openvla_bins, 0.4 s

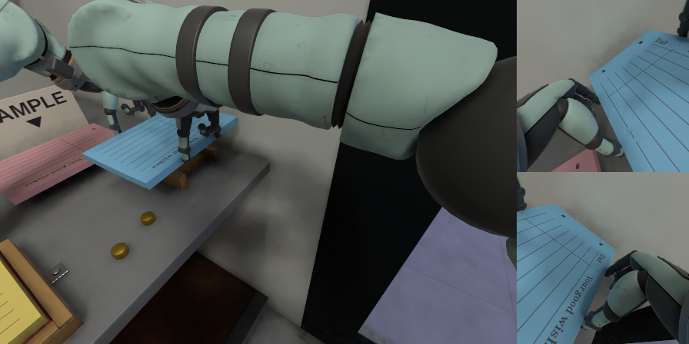R -100 -51 402, -13 70 71, 53 -55 65, 48, tips 7 -2 104, 10 81 105, 5 36 61. L -246 -98 473, 21 82 53, -49 56 -67, 47, tips 7 1 104, 10 -81 105, 6 -36 61. Base. Head 6 16. Camera 312, -4 -78 -63

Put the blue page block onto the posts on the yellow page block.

128 128 129 128 128 128 145 128 128 128 128 128 128 128 128 128 128 128 129 128 128 128 145 128 128 128 127 129 128 128 128 128 127 128 129 128 128
